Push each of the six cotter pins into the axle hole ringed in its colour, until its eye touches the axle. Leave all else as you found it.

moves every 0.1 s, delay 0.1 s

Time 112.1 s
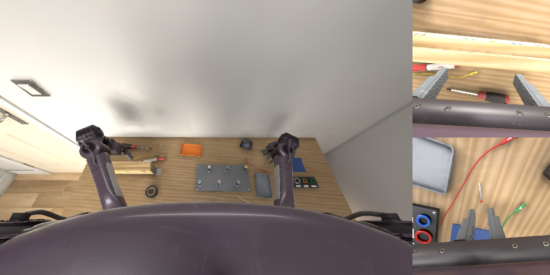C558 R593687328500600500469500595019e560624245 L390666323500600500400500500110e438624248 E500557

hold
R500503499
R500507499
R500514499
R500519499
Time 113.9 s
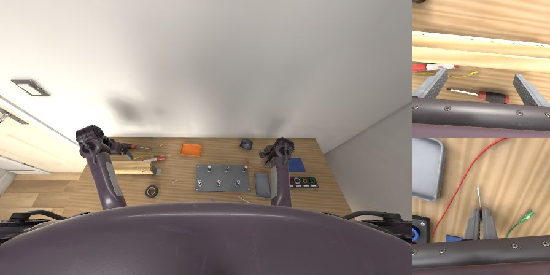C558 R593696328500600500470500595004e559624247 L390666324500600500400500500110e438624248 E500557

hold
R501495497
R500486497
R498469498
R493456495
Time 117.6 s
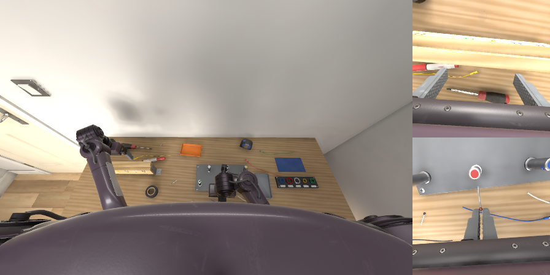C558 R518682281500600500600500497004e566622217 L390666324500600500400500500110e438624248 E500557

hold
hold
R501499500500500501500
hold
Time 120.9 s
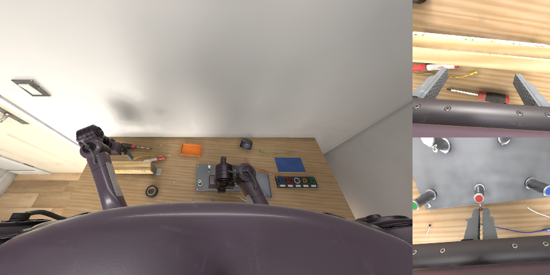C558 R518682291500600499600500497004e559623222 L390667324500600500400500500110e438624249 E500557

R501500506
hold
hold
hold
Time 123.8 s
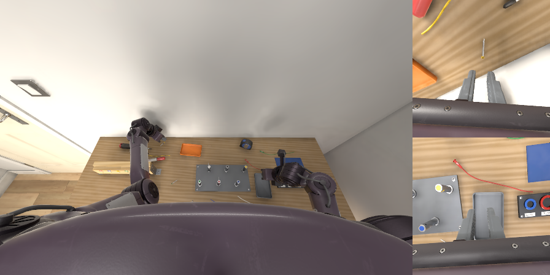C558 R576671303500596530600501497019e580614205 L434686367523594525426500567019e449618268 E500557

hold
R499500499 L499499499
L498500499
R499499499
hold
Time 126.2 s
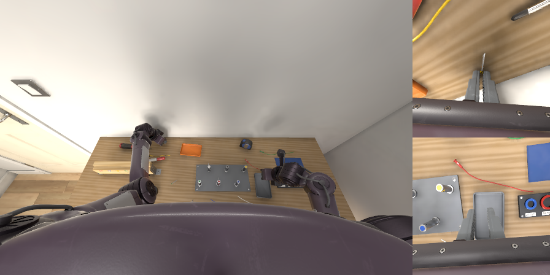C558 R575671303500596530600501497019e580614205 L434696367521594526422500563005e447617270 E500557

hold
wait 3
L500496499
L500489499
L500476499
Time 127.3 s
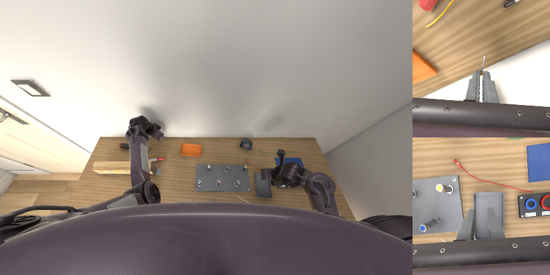C558 R575671303500596530600501497019e580614205 L434679367521594527422500563004e450618267 E500557

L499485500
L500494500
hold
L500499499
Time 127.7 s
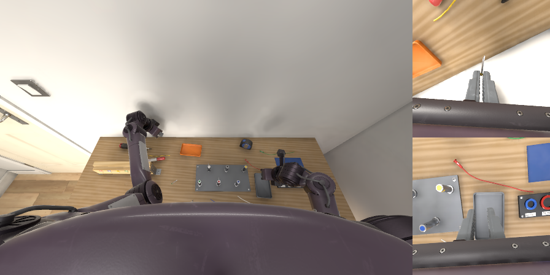C558 R575671303500596529600501497019e580614205 L434673367521594526422500563004e452618267 E500557

hold
hold
B498493500
B496481500
B493468500
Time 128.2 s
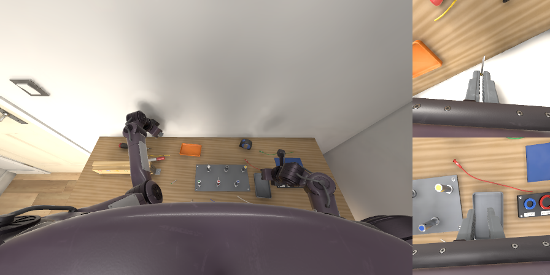C558 R576670303500596529600501497019e581614204 L435674367522594526422501563004e453618267 E500557

B490458500
B488451500
B487447500
B487446500
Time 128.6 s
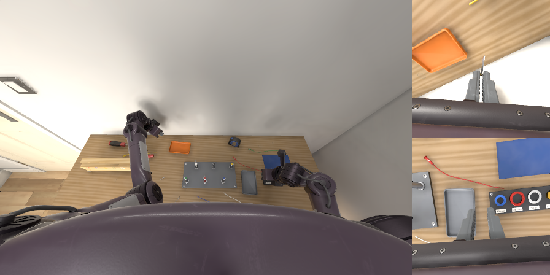C558 R576671303500596530600501497019e577614205 L434673367521594526422500563004e449618268 E500557

B488450501
B490457501
B493467500
B495478500
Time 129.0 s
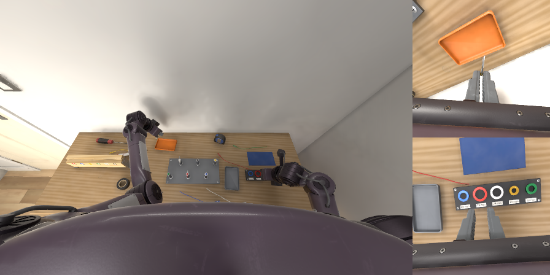C558 R575671303499596530600502497019e576614206 L433673367521594526422500563004e449618268 E500557

hold
hold
hold
hold
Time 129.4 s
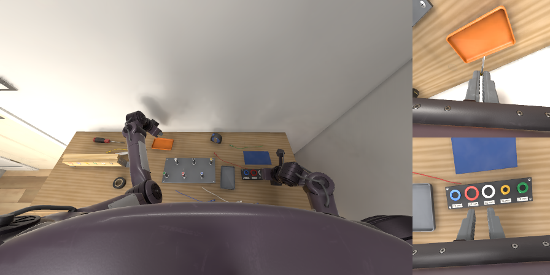C558 R574671303500596530600501497019e579614205 L433673367521594526422500563004e451618268 E500557

hold
hold
hold
hold
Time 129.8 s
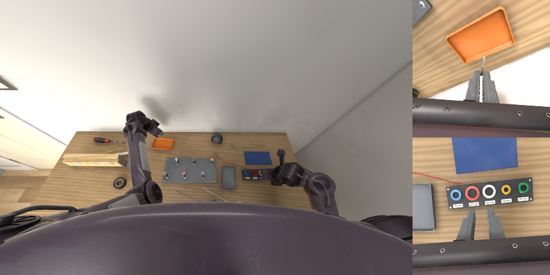C558 R575671303500596530600501497019e579614205 L434673367521594526422500563004e452618267 E500557

hold
hold
Le495500501
Le490500501
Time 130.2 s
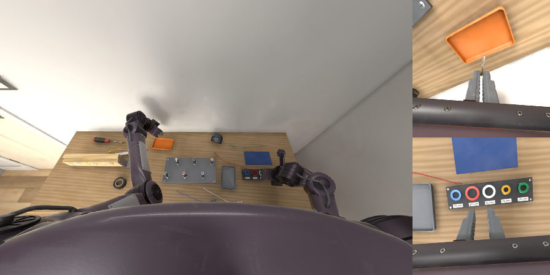C558 R575671303500596529600501497019e580614205 L434673367521594526422500563004e452618267 E500557

Le488500502
Le487500503
Le486499503
Le485498504
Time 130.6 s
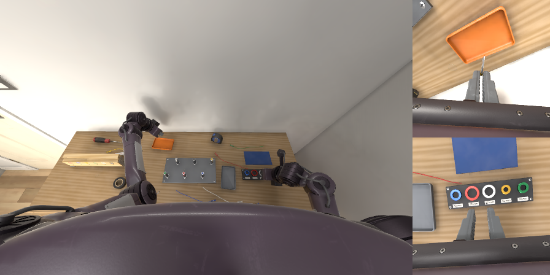C558 R575671303500596530600501497019e580614205 L434673367521594526422500563004e447618267 E500557

Le483497504
Le482497505
Le481497505
L500499499e480496505
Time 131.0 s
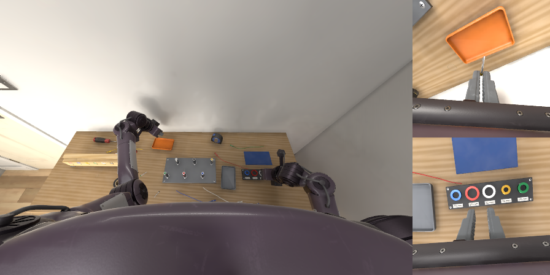C558 R575671303500596529600501497019e580614205 L434673367521594527422500563004e440618268 E500557

Le478494505
Le477493505
Le477492505
Le477491505
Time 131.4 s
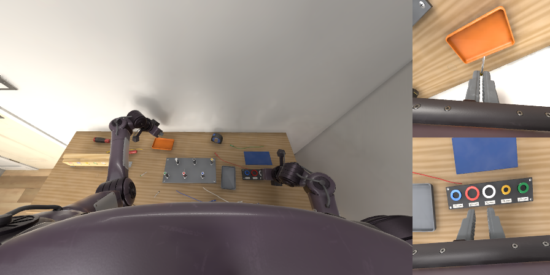C558 R575671303500596530600501497019e580614205 L434674367521594526422500563004e431616270 E500557

Le476490505
L500499499e476489505
Le477488505
Le479487506
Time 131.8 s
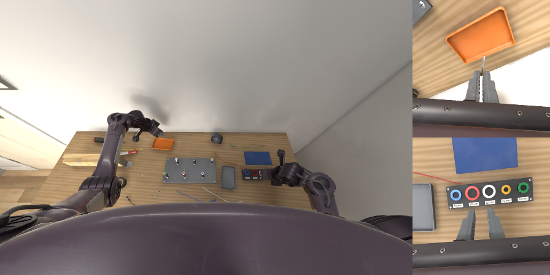C558 R575671303500596530600501497019e580614205 L434674367521594526422500563004e420612271 E500557

Le479486506
Le480485506
Le482485506
Le483484507
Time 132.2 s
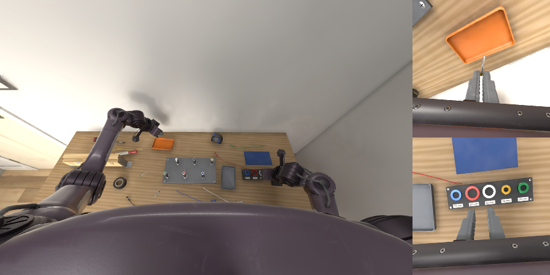C558 R575671303500596530600501497019e580614205 L434674367521594526422500563004e411606273 E500557

Le484483508
Le485482508
Le487482508
L504499496e491488504
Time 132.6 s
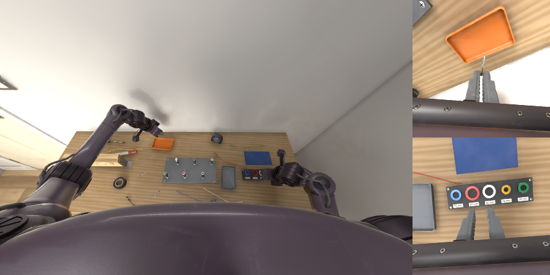C558 R575671303500596530600501497019e580614205 L434673367521594526422500563004e403598276 E500557

L511499492
L525499484500501500500
L542499474500504500500
L553499468500514500500
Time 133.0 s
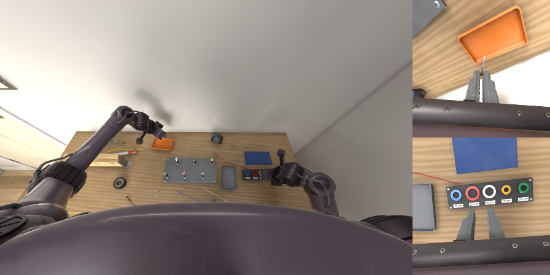C558 R575671303500596529600501497019e580614204 L442673362522594526423500564004e401597275 E500557

L557499465500527500500
L558499464500537500500e509500511
L558499463500542500500e514498518
L557499462499544499500
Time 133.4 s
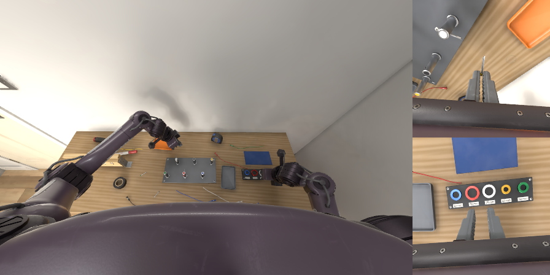C558 R575671303500596530600501497019e580614205 L467673346531594515459499591004e403599275 E500557

L556499462499545499500
L556499462500545500500e532494529
L556499462500545500500e535483537
L554501463500544500500e541476541
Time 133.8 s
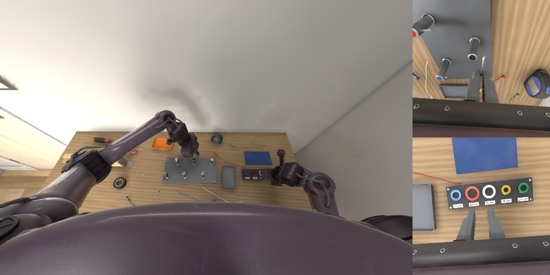C558 R575671303500596530600501497019e580614205 L493674329533594491527500596004e414599285 E500557

L551504464500544500500e552478536
L543510469500541500500e557487524
L531518476500535500500
L517516486500523500500
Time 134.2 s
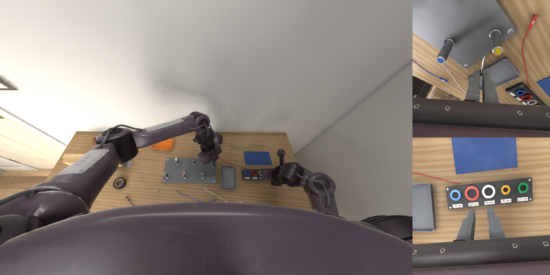C558 R575671303500596529600501497019e579614204 L513677315520594472580500560004e435590299 E500557

L505508495501511500500
L498502500
hold
hold
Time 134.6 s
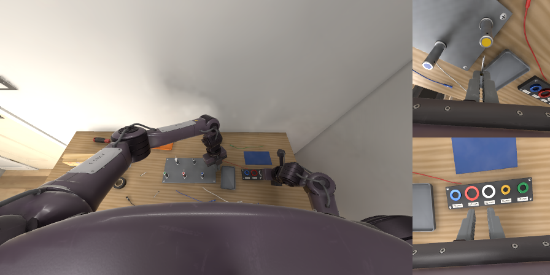C558 R575671303500596530600501497019e579614205 L516681313515594470589500546004e446589300 E500557

hold
L499500499
L495500498
L489500497
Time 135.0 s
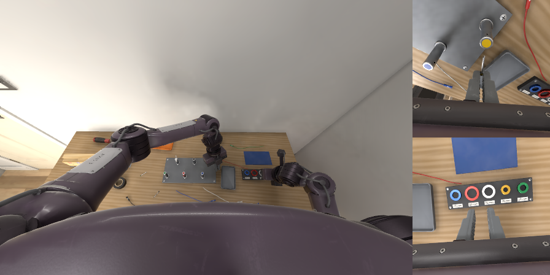C558 R575671303500596530600501497019e579614205 L516681313516594470589500547004e445589300 E500557

L480501498
L474505500
L481517500
L491526499
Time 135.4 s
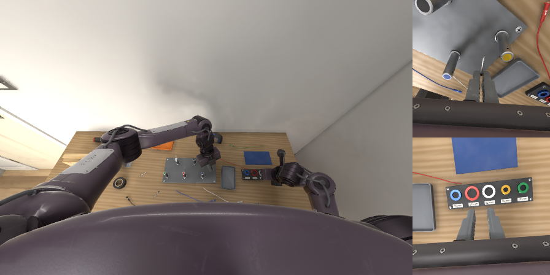C558 R575671303500596530600501497019e580614205 L508683313516594470588500547004e439590300 E500557

L497523499
L499515499500500500500
L500509499
L499505499500500500511
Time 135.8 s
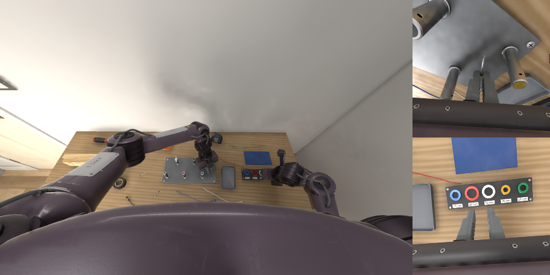C558 R575671303500596530600501497019e579614205 L506692313516594469589500546004e441593298 E500557

L498502499
L499500499
hold
hold
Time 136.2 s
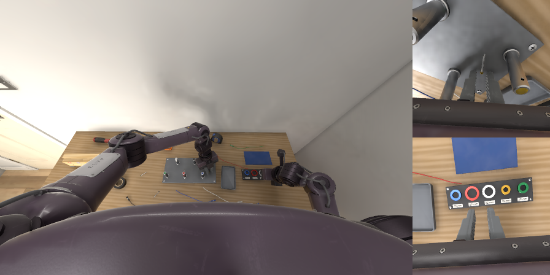C558 R575671303500596530600501497019e579614205 L506693313516594469589501547015e442594298 E500557

hold
L499499499502500501500
L499500499505500502500
L499500498509501504500
L499500497514501507500
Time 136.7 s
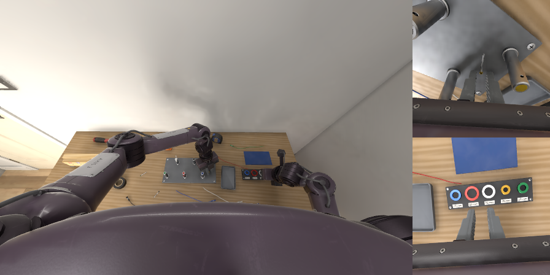C558 R575671303500596530600501497019e579614205 L506694313513596474589500546015e441594297 E500557

L500500498516501508500
L500500498515501508500
L501501499511500505500
L500502499506500503500
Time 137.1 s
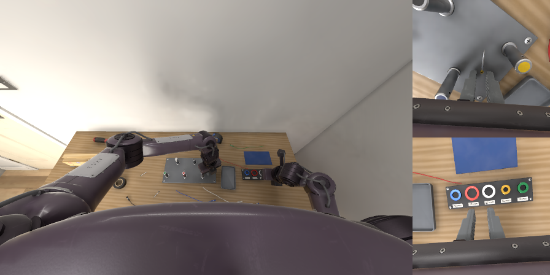C558 R575671303500596530600501497019e579614205 L507694313502600496589500545015e440594297 E500557

hold
L499500499
L499500499500500500485
hold
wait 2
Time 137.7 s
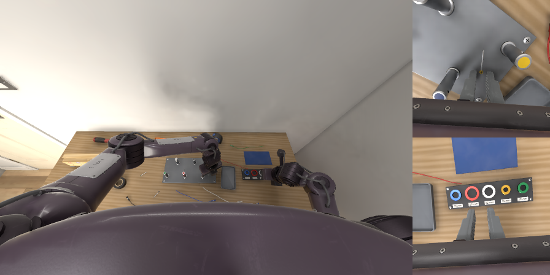C558 R575671303500596530600501497019e579614205 L507694313500600500589500545015e441594297 E500557

hold
hold
hold
hold
L499496499
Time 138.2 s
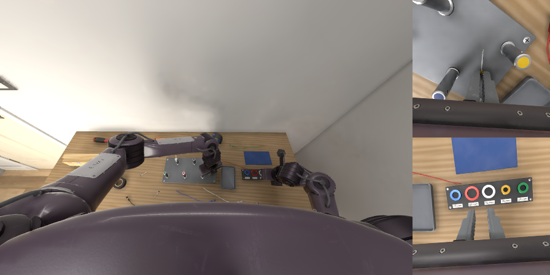C558 R575671303500596530600501497019e579614205 L507694313500600500589500545004e441594297 E500557

L501490499
L509479500500501500500
L516472500
L520475500500501500500
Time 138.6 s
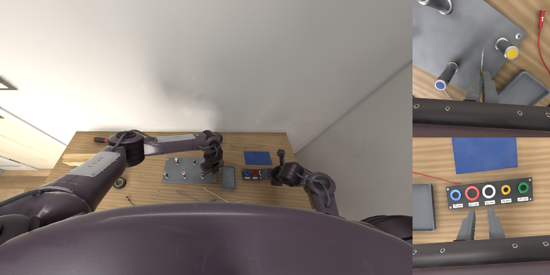C558 R575671303500596530600501497019e580614205 L510688313500600499590500544004e442593298 E500557

L519482500500501500500
L511490501500501500500
L502497503
L498500502
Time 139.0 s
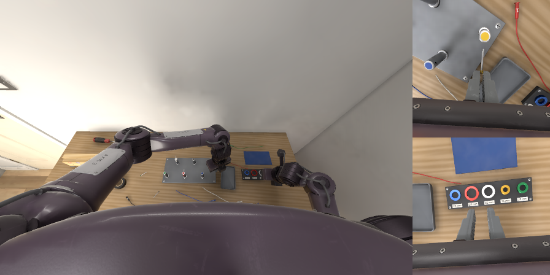C558 R575671303500596530600501497019e579614205 L516682314500600499590501543004e447590300 E500557

L498499501
L499499500
hold
hold
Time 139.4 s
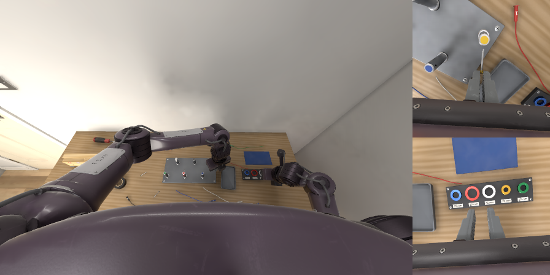C558 R575671303500596530600501497019e579614205 L516682314500600499590500543004e447590300 E500557

L498500500
L497499502
L497499503
L498499502
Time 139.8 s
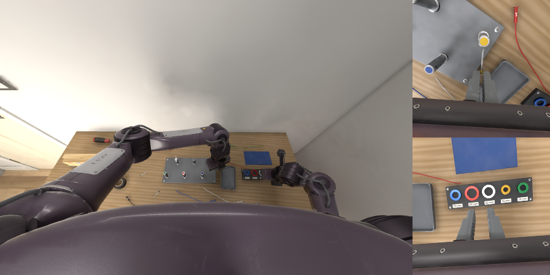C558 R575671303500596530600501497019e579614205 L515682315500600499590501543004e447590300 E500557

L498499502
L498499502
hold
hold
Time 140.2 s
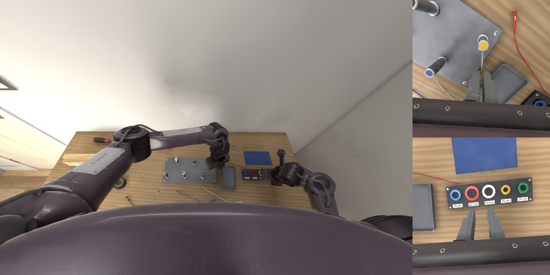C558 R575671303500596530600501497019e579614205 L515682316500600499590501543004e447589300 E500557

hold
L497500501
L496500504
L494500507
L494499508
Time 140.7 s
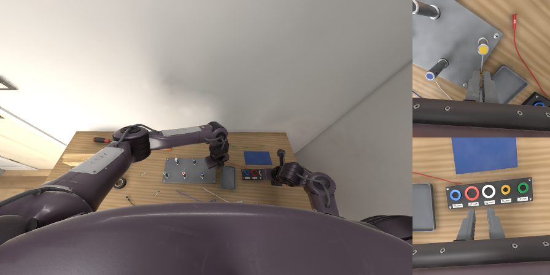C558 R575671303500596530600501497019e579614205 L514682318500600499590501543004e446589301 E500557

L494499509
L493499510
L494499508
L494500508
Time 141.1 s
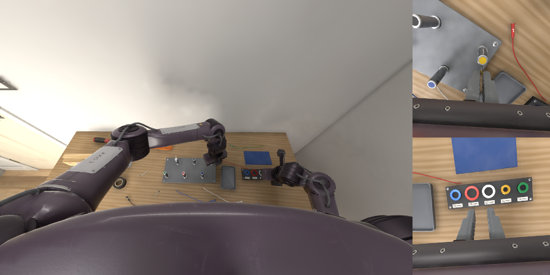C558 R575671303500596530600501497019e579614205 L512682322500600499590500543004e445588301 E500557

L495500507
L496499505
hold
hold
